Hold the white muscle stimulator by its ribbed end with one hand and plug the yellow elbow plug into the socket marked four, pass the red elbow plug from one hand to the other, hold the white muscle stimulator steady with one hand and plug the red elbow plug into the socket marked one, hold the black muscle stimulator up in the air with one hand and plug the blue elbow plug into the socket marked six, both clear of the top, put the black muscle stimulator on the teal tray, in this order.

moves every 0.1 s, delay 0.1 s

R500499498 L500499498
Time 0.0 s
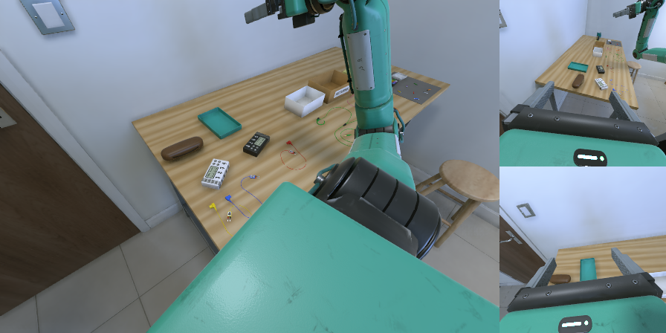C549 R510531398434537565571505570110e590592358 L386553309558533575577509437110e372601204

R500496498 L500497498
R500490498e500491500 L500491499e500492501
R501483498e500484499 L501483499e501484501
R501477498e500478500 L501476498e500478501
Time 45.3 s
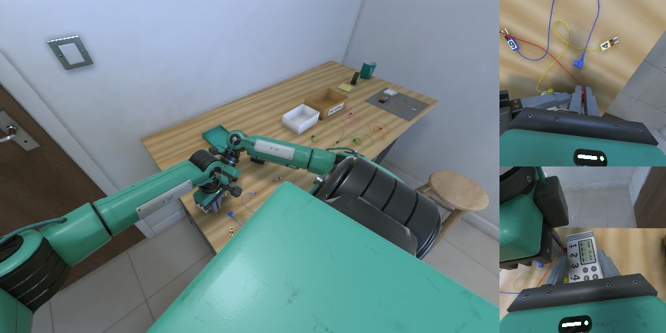C550 R466656351455565439420501560060e577618349 L472657337500600498442499419007e414585267

R503499496 L496499501501500501500
R504499495499497499500 L496499502
L495499502
R504499495499497498500 L494499502
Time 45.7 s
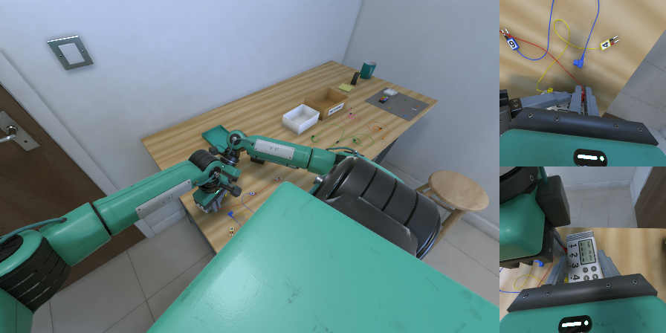C550 R466656351455565438419501559060e577618349 L472657338501600498442499419007e414585267

R504500494499496498500 L494499502502499502500
R505500494 L493500503
hold
R504499495 L495499501
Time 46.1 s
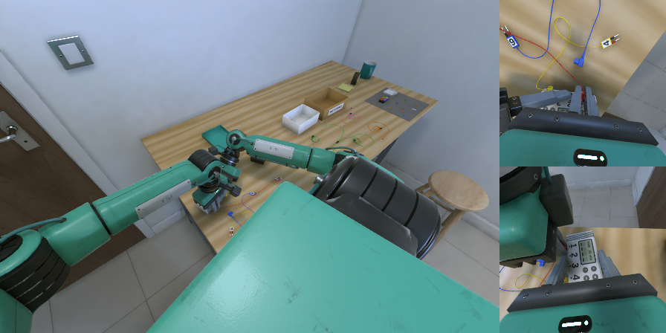C550 R466656351457565438419501558060e577618349 L471657338500600499442499418007e414585267

R503499495499498499500 L496499500
R501499496499499500500 L497499500501500501500
R500500498499500500500 L498499499
L500499499
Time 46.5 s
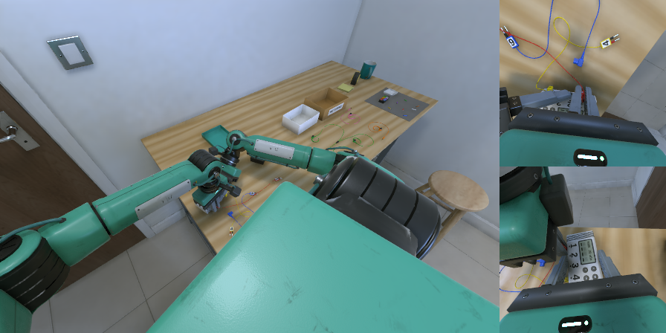C550 R466656351456565438419501558060e577618349 L471657338500600499442499419007e414585267

R500499499500501500500 L501499498500500500500
hold
R499499499
hold
hold
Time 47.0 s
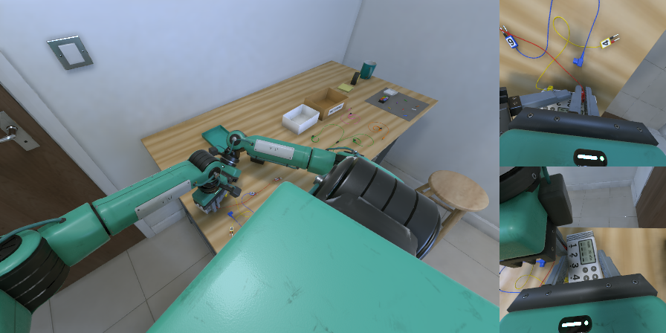C550 R466657351456565438419501559060e577618349 L471658338500600499442499419007e414585267

L500499498500500500510
R499499499501501500510 L499499498500500500506
hold
R501499499500500500500
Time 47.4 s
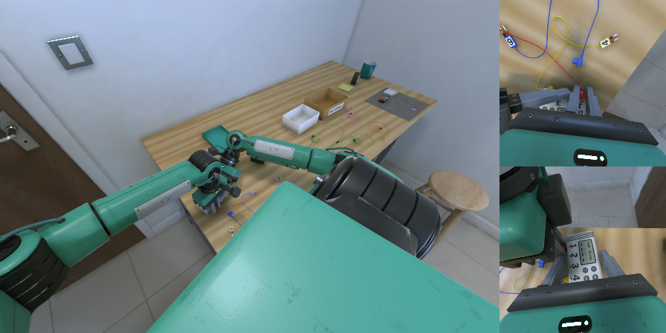C550 R466657351455565439420501559070e577618349 L471658338500600499442499419013e413585267

R501499499
L500498499
R501496501 L500496499
R503493503 L501493498
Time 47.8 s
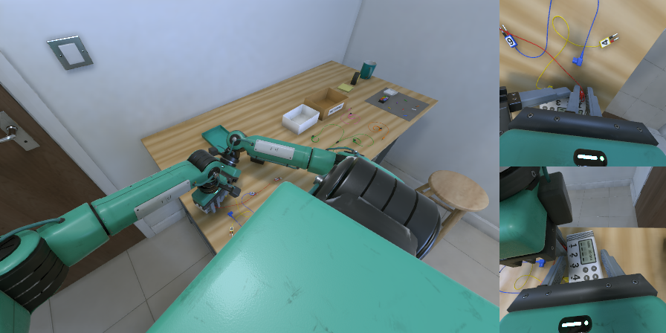C550 R466657351456565438419501559070e577618349 L471657338500600499442499419013e413585267

R506489506 L501488497
R508484509 L500484495
R509480510 L498479492501500499500
R509478510500502499460e506491504 L497476489502499498506
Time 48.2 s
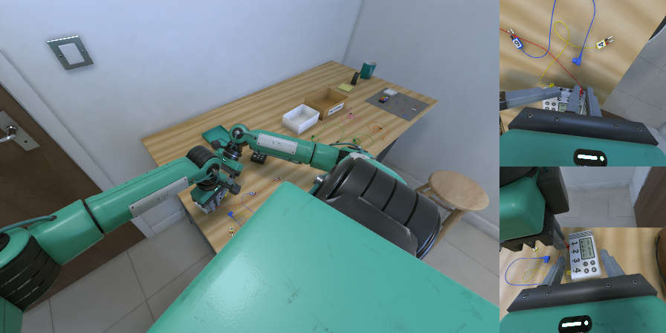C550 R468651355455565438420501559070e578615351 L471652336500600499442499418013e412582267

R507481505500506496460 L497477487503498497500
R506486501501509494467 L496479487506497494500
R504492497501512493500 L497484490509496491500e473507479
R502496493501514491500 L497488491511495490500
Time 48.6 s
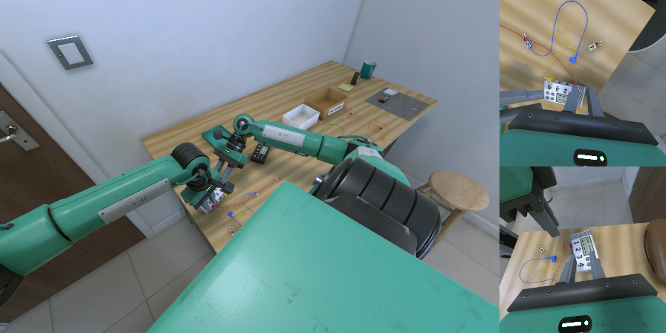C550 R472644357453568444427506568026e583609352 L469642332507600507445510417019e402579262

R502499491501515490500 L498489492512494489500
R503500492501515490500 L498489493513494488500
R503500492501515490500 L499489492513494488500
R503500492501516491500 L498488492513494488500
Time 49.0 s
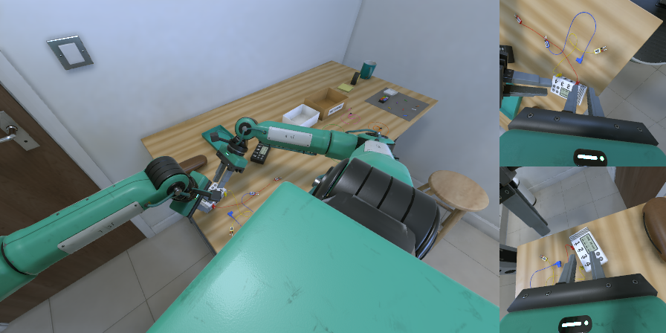C550 R473644354453576456446514583026e588603353 L469638329522594527457534417019e391584250

R503499492501516491500 L498489492513494488500
R503499492501515490500 L498489493513494488500
R503499492501515490500 L497488493513494488500
R504500491501516490500 L497488492513494488500
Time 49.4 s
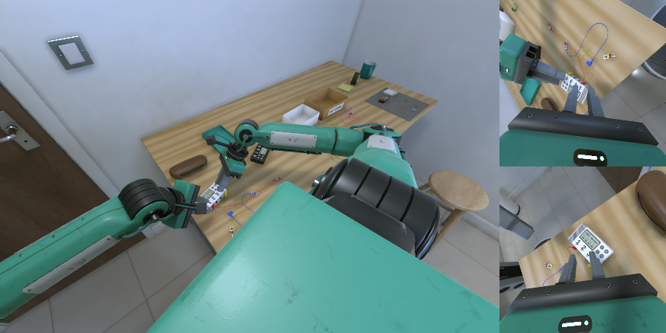C550 R474644351455584469470519593026e591598354 L468633326535581547473557423019e382592237

R504500491501516490500 L497487492513494488500
R504499492501515490500 L497487492513494489500
R504499492501515490500 L497487492513494488500
R504499492502516490500e490512500 L497488491513494488500
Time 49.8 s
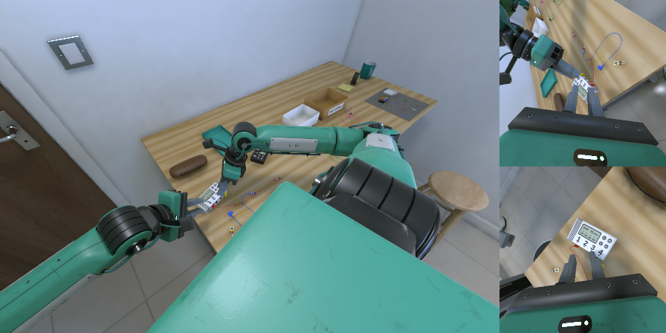C549 R476644348462590480496520598026e590598355 L466627323543562566491575434019e379603222

R505499491502516490500 L496488492512494489500
R505499491501515490500 L497489492511495491500
R505500492501515490500 L498492494508496493500
R504500492501515490500 L498495497505497495500
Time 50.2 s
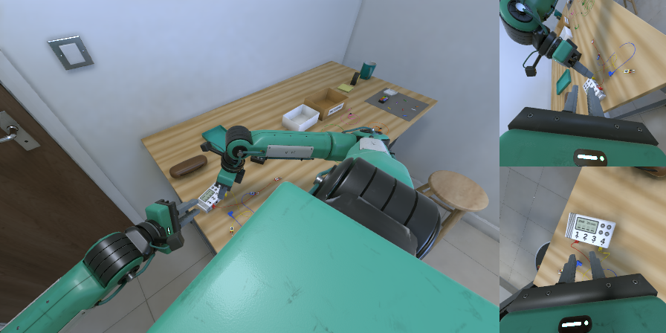C549 R478644345473596490523516596026e586602356 L465622320545543578509585448019e381615208

R505500491501516490500 L499497498503499498500
R505502491501516490500
R505506490501515490500
R505511490501515490500
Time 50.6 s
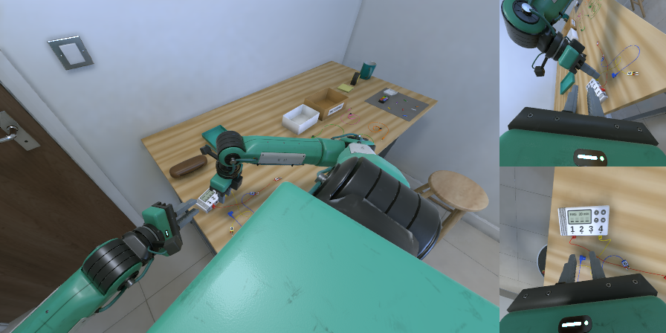C549 R480646341486599497548510587026e579609356 L464621320545539580512587451019e383619204

R504514491501514491500
R504516492501512492500e486512498
R503513494501509493500e490504503
R502507496501506496500e493499504
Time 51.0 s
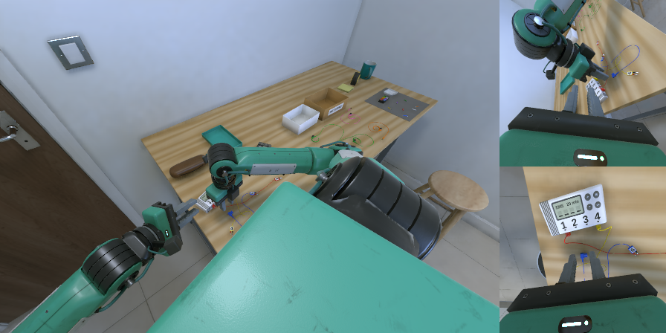C549 R482652338499600500565501576026e573615354 L465621320545539580512587451019e383619204

R501503497500503498500
R501500498
hold
hold
R500501499
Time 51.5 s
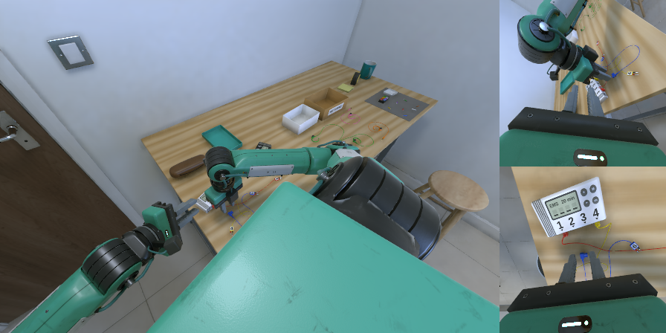C549 R482654337501600500568499573026e571615355 L465621320545539580512587451019e383619204

R500503499500500501500
R500505499
R500507500501501501500
R500509500
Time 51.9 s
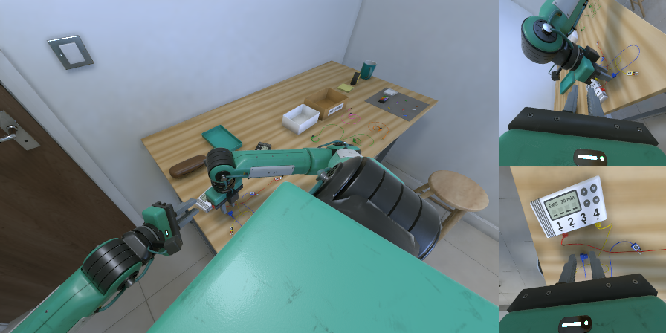C549 R482655338501600500568500573026e572615355 L465621320545539580512587451019e383619204

R500508499
R500506498
R500505499
R500503499
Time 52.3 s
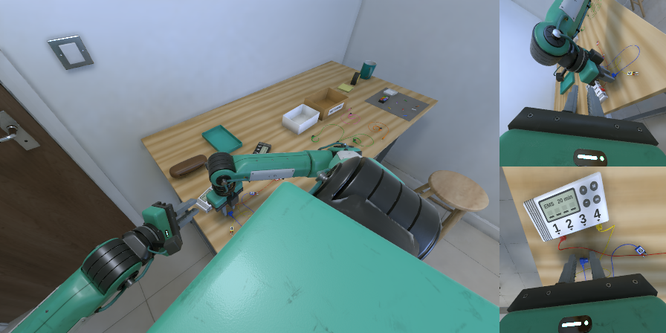C549 R482659338500600501569500573026e573616354 L465621320545539580512587451019e383619204

R500502499
hold
hold
R500499499500500500474
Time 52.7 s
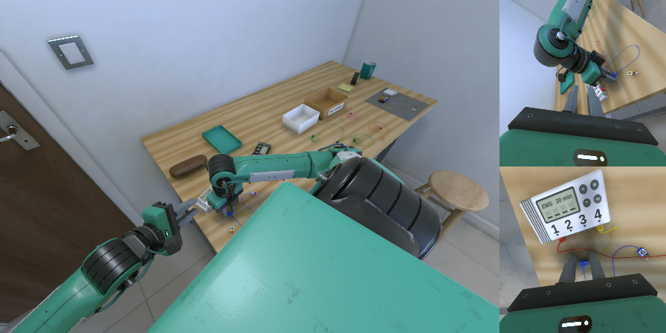C549 R482661338500600501569499573026e573616354 L465621320545539580512587451019e383619204

hold
hold
hold
R500498498
R501495498
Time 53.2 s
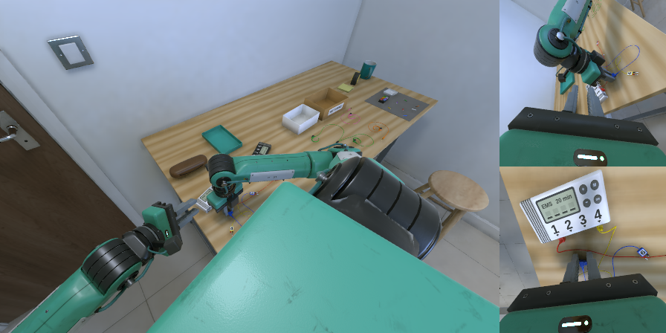C549 R482661338500600500569500573016e573616354 L465621320545539580512587451019e383619204

R501491499
R501485500500501500500
R501481501499502499500
R502482503498505498500
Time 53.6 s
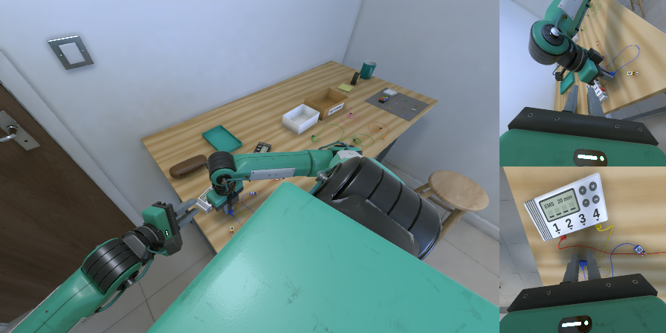C549 R482657338500600500569500572016e573615354 L465621320545539580512587451019e383619204

R504485505498509497500e497491508
R505489507497512495500e498485512
R506492509496515494500e498483512 L501499499
R506494509495516494500e500483511 L504500501
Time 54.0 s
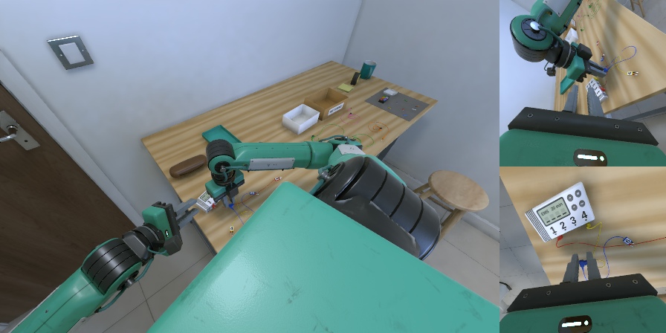C549 R484650341504600496578499563016e572610358 L465621320545539580512587451019e383619204

R506494509495515495500e501483510 L507501504
R506493509496516495500e502483509 L512502508
R506494509496516494500e501488506 L517503511
R506494510495516494500e501495502 L520505514
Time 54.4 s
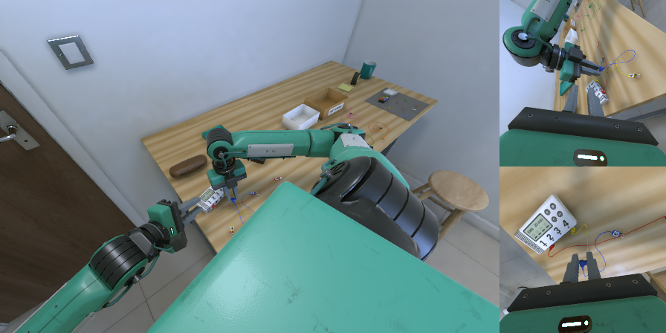C549 R486648345511599487591495542016e572602363 L468622322545539580512587452019e385620207

R506493509495516494500e501496502 L521505515
R506493508496515494500e502491504 L521504515
R505493509496515495500e502487505 L522504515
R505494509496516495500e503489504 L522505515
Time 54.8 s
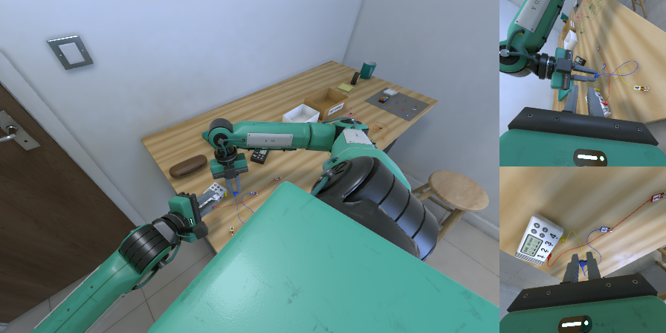C550 R489646350515596477598489519016e573599364 L477624329545539580512587451019e393625216

R506494509496516494500 L521505515501500500500
R505493509495515494500 L520505515
R505493509495515495500 L518505514
R505493509496516495500 L515505514
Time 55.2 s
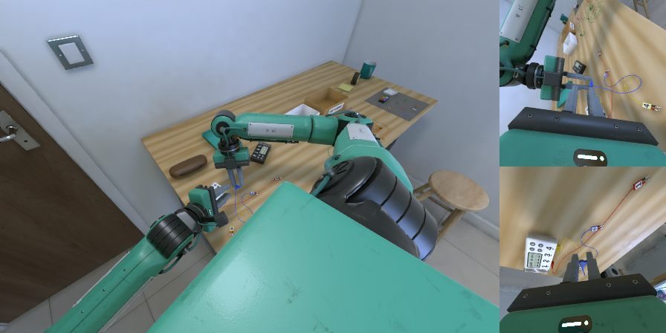C550 R491643354516593466598481495016e575595365 L486627337545538581512587452019e402628224

R505493508496515494500 L512505513
R504494508496514494500 L510505513
R503495507496513495500 L508505512
R503496505497510497500 L507505511
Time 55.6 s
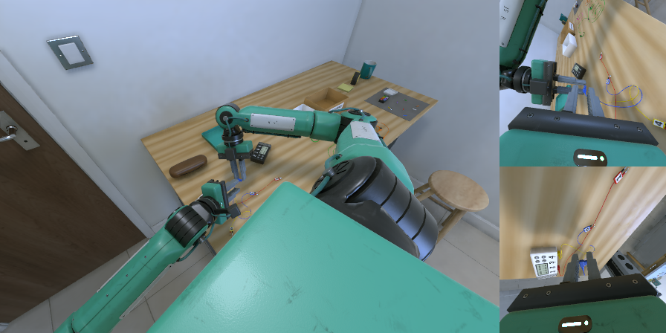C550 R493640359515589456592472474016e576593365 L492630344545538581512587452019e408629230

R502497502499506498500 L506505509
R501497500 L505503506
L503501504
R500499499500500500500 L501500501
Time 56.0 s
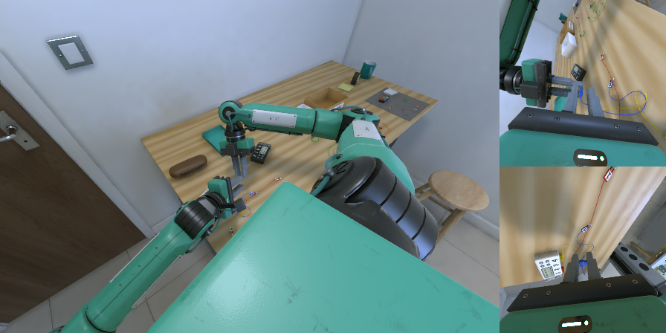C550 R494639360513587453588468466016e577592365 L494632349545538581512587452019e411629233

hold
hold
L499500500
L498502503
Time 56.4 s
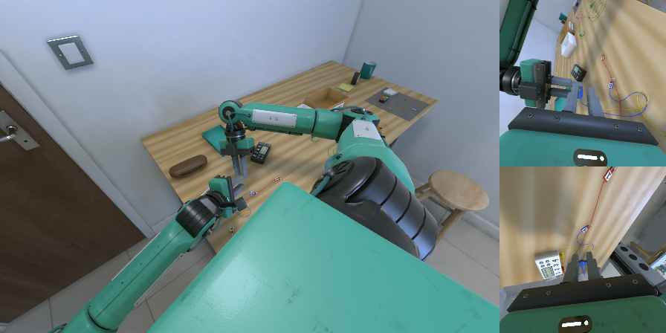C550 R494639361513587452588468466016e577592365 L495632349545538581512587452019e412629234

L496504506
L495505509500499500500
L494506510
L494506510501499501500
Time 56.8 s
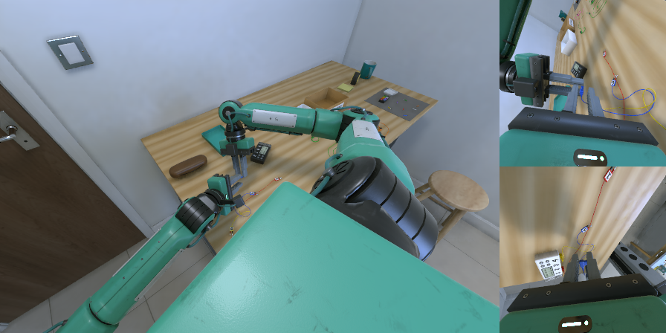C550 R494639361513587452588468466016e577592365 L493635353544538581512587452019e412629235

L494505509
L495504507
L497503505
L499502503
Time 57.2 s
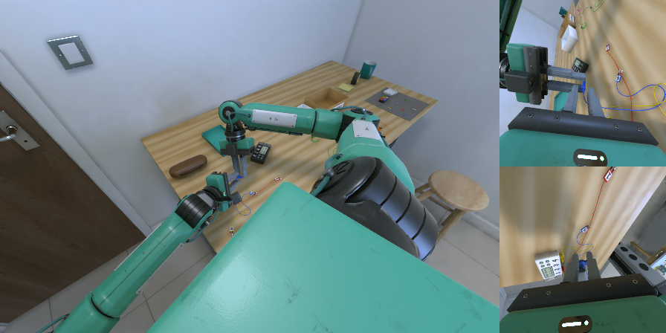C550 R494639361513587452588468466016e577592365 L490637357544538582512587453019e412627237

L500501501
L501500500
hold
hold
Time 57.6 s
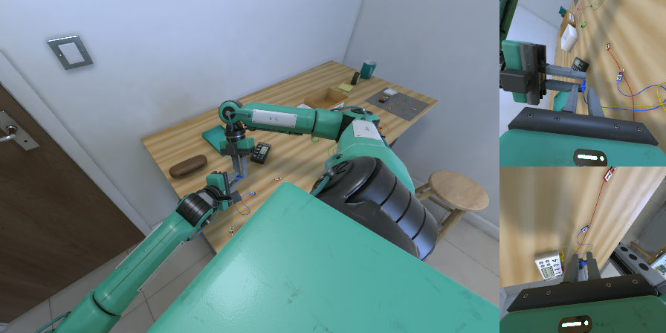C550 R494639361513587452588468466016e577592365 L490638358544538582512587453019e412627237

L500499499500500500481
hold
hold
hold
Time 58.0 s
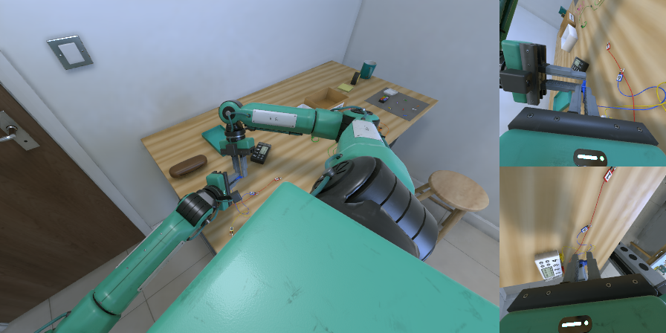C550 R494639361513587452588468466016e577592365 L490638358544538581512587453007e413627238

hold
hold
hold
hold
R500499499500500500511
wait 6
R501496501
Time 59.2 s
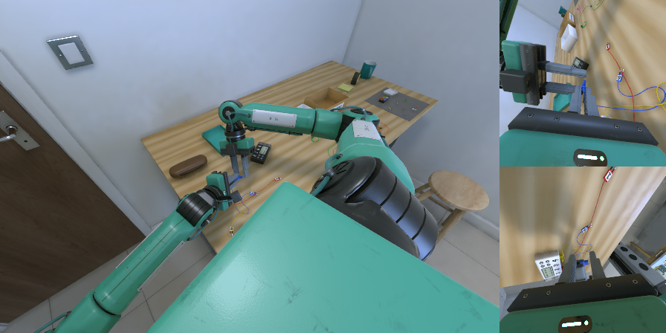C550 R494639361513587452588468466027e577592365 L490638358544538581512587453007e413627238

R501494504
R501492508501500500500
R502491512503500500540
R503493513507499499540
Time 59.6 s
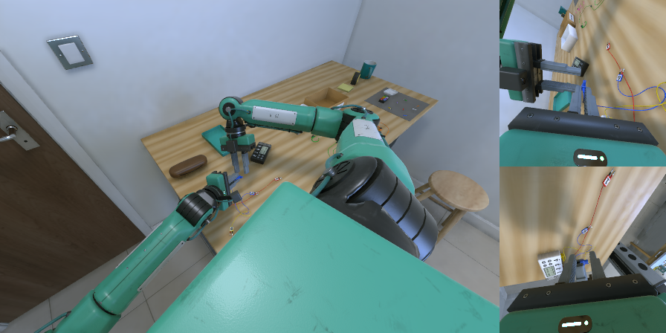C550 R494637364513587453588468465027e577591365 L490638358544538581512587453007e413627238

R504497513510498499540 L499499499
R505501511514498498526 L496498504499500500500
R505505510517498498500 L491497510498500499500
R506506510518497498500 L483496518497499499500e490476517
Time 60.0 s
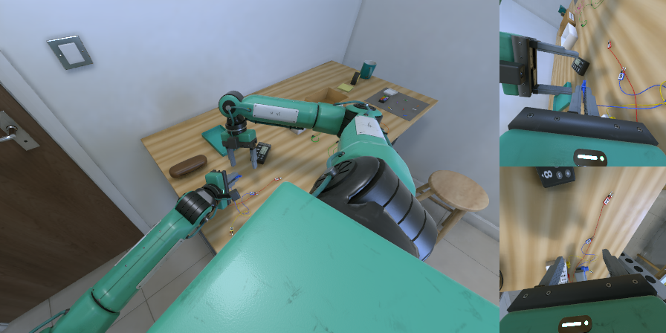C550 R496637370516594470588473462076e578589366 L489638360544539581512587452007e412626238

R506506511517497498500 L476497526495498499500e488468523
R506506511517497498500 L471496531494499499500e488461527
R506506510518497497500 L468496534493499499500
R506505510518497497500 L467495530492498499500
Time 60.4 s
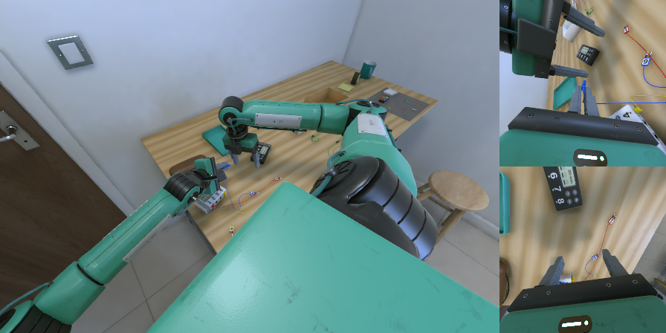C550 R499640375520598496590480460076e580586366 L478637373543545578515582445007e407613247

R506505510518497498500 L467496522491497499500
R506504510518497498500 L469498511489497499500
R506504510518498498500 L469501500486497498500
R505504510518498498500 L468502492485496497500
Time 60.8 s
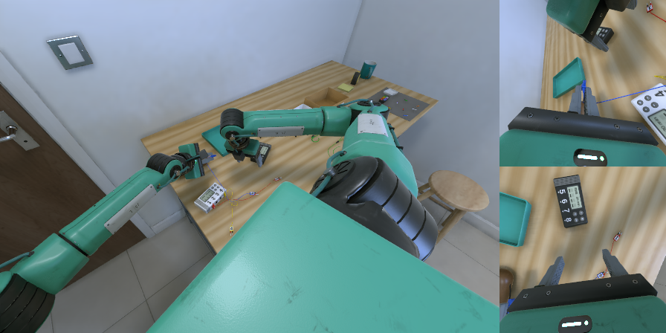C550 R501643380523594524591488460076e581586365 L463637381541556572519572433007e404598255

R505504510517497498500 L468503487484496498500
R505503510517497497500 L470504485483497498500
R506503510518497498500 L470503485483497497500
R506505510516497498500 L470504485483496497500
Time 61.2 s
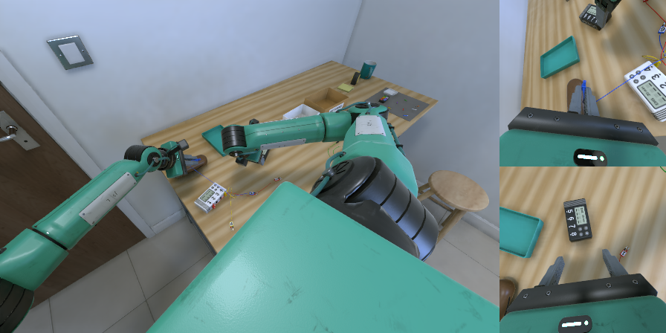C550 R503645386525583549592496461076e582587364 L449639376540571558526552419007e400593255

R505507510513498498500 L470504485484496498500
R505511510509499499500 L472503486485497498500
R505513509505499499500 L475502487486497498500
R504511507 L483501490490498499500
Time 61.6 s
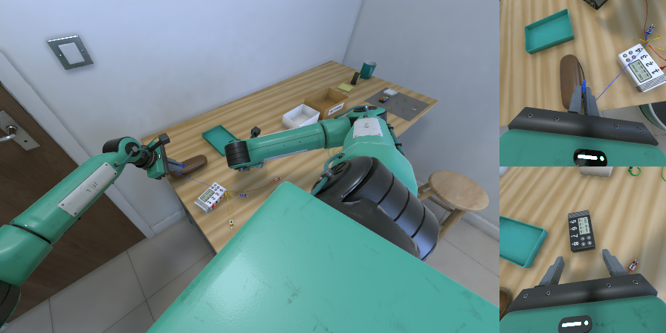C550 R506649391525573564593500464076e583589363 L436641370541581542533530410007e398589255

R502507504501500500500 L490500493494498499500
R501503501 L495499496
L498499498499500500500
hold
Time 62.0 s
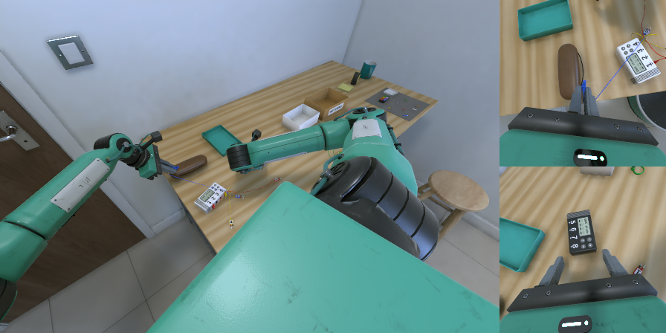C550 R507653393525572565593500464076e583590363 L432641368541584536535522409007e397587255

hold
L500499498
hold
hold
